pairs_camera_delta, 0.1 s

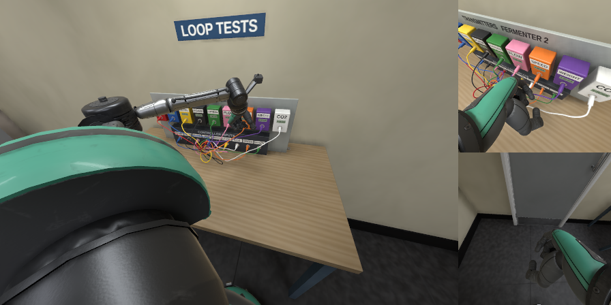R 584 382 93, 17 40 90, 80 48 -36, 11, tips 18 29 107, 18 65 108, 7 44 74, -10 40 66, -22 39 59. L 89 -100 654, 55 64 54, 48 29 -83, 10, tips 18 -29 106, 18 -65 108, 7 -43 74, -10 -40 66, -21 -39 60. Base. Head 52 37. Camera 560, -6 -77 -64

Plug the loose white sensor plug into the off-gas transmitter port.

R: position x=+0 y=+0 z=+0 grip=+1 thumb thumb_x=+0 thumb_y=+0 thumb_z=+0 index index_x=+0 index_y=+0 index_z=+0 middle middle_x=+0 middle_y=+0 middle_z=+0 ring ring_x=+0 ring_y=+0 ring_z=+0 little little_x=+0 little_y=+0 little_z=+0 | L: position x=-10 y=+8 z=+4 rotation rx=+2.5 ry=+6.6 rz=+6.7 grip=+1 thumb thumb_x=+0 thumb_y=+0 thumb_z=+0 index index_x=+0 index_y=-1 index_z=+0 middle middle_x=+0 middle_y=+0 middle_z=+0 ring ring_x=+0 ring_y=+0 ring_z=+0 little little_x=+0 little_y=+0 little_z=+0 | base forward=+0 left=+0 turn_left=+0.0 | head pan=-0.1 tilt=+0.0
